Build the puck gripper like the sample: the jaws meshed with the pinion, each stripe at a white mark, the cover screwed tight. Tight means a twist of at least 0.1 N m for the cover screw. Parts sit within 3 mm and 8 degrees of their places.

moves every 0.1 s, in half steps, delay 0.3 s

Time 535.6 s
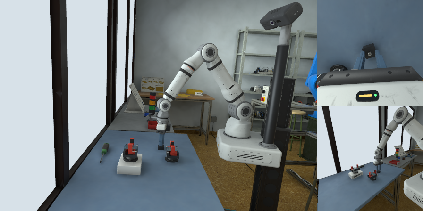C511 R510610539500600500520500598019e564476551

hold
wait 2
R500484500
R500466498
R504440492500498500500
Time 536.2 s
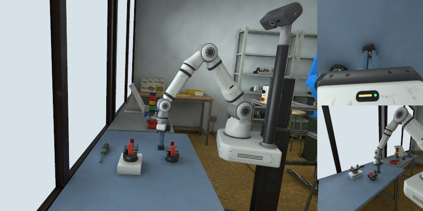C511 R510610539500600500520500598010e564476551

R509424480500492500500
R516416457500482500500
R525420435500474500500
R533438416500466498500
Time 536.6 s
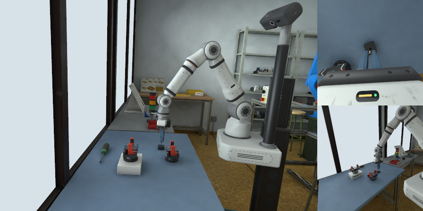C511 R510599537500600500518500598010e571471551

R537460408500462498500
R537486404498460498500
R537508406498462500500
R530530421498470500500
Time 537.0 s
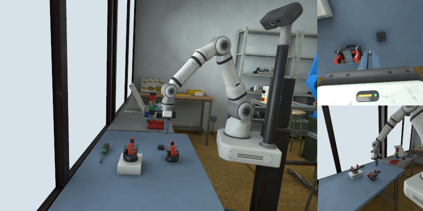C511 R516586522500600501496499600010e582466547

R523544443500480500500
R512544469500488500500
R505534488
R500518498
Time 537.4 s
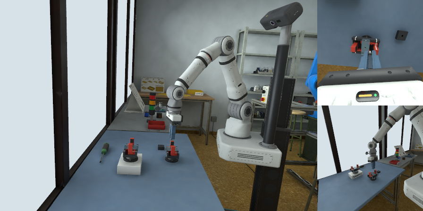C511 R523591506500600501474499597010e581468539

hold
hold
hold
R500502500
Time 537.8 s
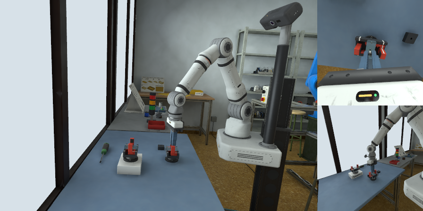C511 R523595505500600500472500596010e579470537

R498504500498502500500
R498504500
R498504502
R500508500
R500510500
R502510500
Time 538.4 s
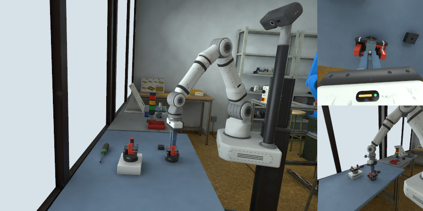C511 R523596505500600500473500596010e579470537

R502510500
R500512500
R500512500
hold
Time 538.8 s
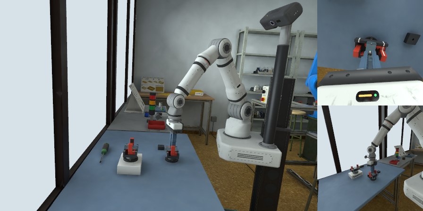C511 R523598505500600500473500596010e577471536

hold
R500502500500546500500
R498502500500592500500
R498502500500618498500
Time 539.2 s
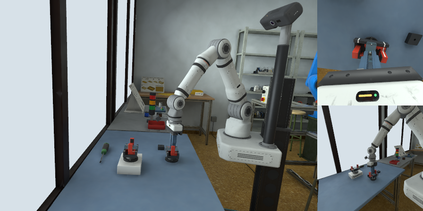C511 R523600505500600500473500596010e577472536

R498502500500620498500
R500502500500622500500
R500502500502620500500
R500502502502620500500
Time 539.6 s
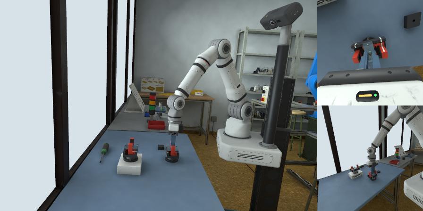C511 R523600504500600500543500590010e577472536

R500502502500620498500
R500502502500620500500
R500502502500620500500
R500502502500620500500
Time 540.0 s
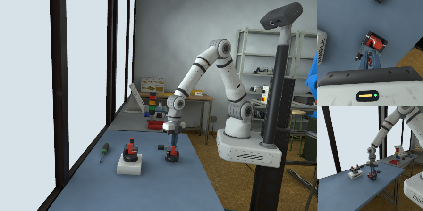C511 R523600504500600500592500539010e577472535

R500502502500620498500
R502502502500620498500
R502502502500620498500
R502502502500620500500
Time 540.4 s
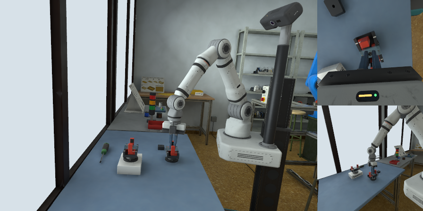C511 R523600504499600500590501457010e577472535

R502502500500620500500
R502502500500620498500
R502502500498620498500
R502502500498620500500
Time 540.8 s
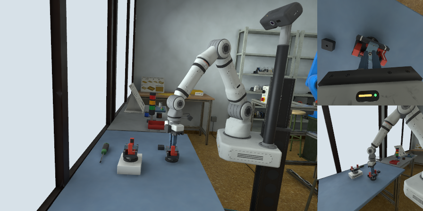C511 R523600504499600500529500404010e577472535

R502502500500620500500
R502502500500620498500
R502502500500620498500
R502502498500620500500
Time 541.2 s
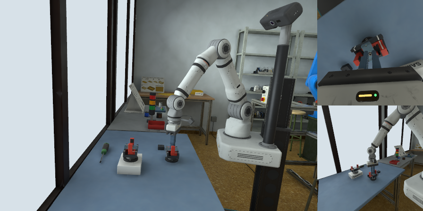C511 R523600505499600500448500415010e577472535

R502502498500620500500
R500502498498620500500
R500502498498620500500
R500502498500620500500
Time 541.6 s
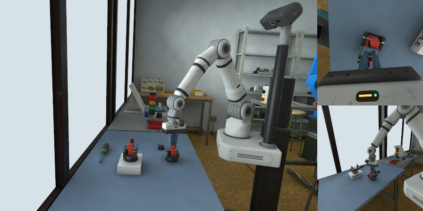C511 R523600505500600501400500492010e577472535

R500502498500612500510
R500502498500574500506
R500502500498532500500
hold
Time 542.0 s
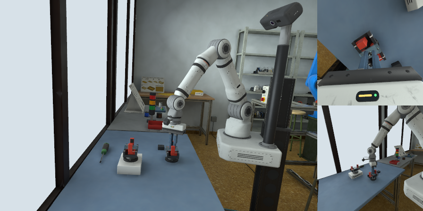C511 R523600505500600500420500560010e577472535

R500502500500492500500
R500502500500452500500
R500502500500410500500
R500502500500386500500
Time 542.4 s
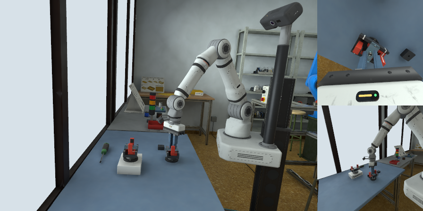C511 R523600505500600500436500577016e576472535

R500502500500380500500
R500502498500380500500
R500502498500380500500
R500500498500380500500
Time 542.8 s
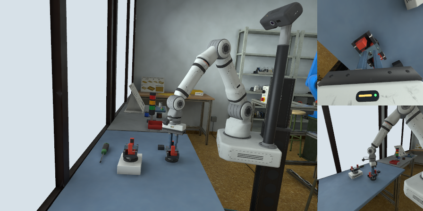C511 R523600505500600500403500526016e576472535

R500500500500380500500
R500502502500380500500
R500500502500380500500
R500500500500380500500
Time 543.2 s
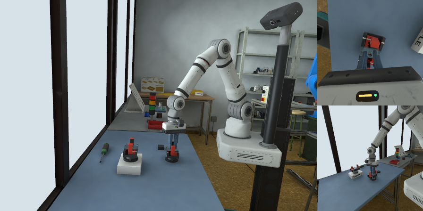C511 R523600504500600500416500445016e577472535

R498500500500382500500
R500500500500382500500
R500500500500380500500
R500500500500380500500
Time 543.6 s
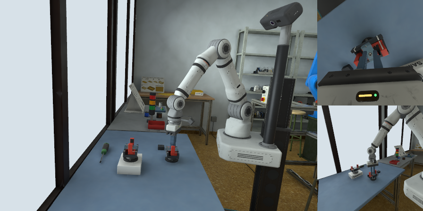C511 R523600505500600500485500401016e577472535

R500500500500380500500
R500500500500380500500
R500500500500380500500
R500500500500382500500
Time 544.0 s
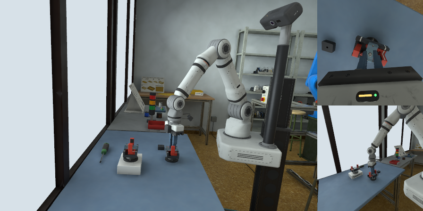C511 R523600505500600500563500422016e576472535

R500500500500382502500
R500500500500380502500
R500500500500380500500
R500500500500380500500
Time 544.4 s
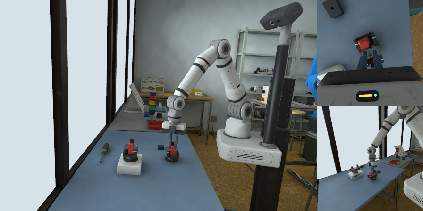C511 R523600505500600500600500495016e576472535

R500500500500380500500
R500500500500380500500
R500500500500382500500
R500500500500382500500
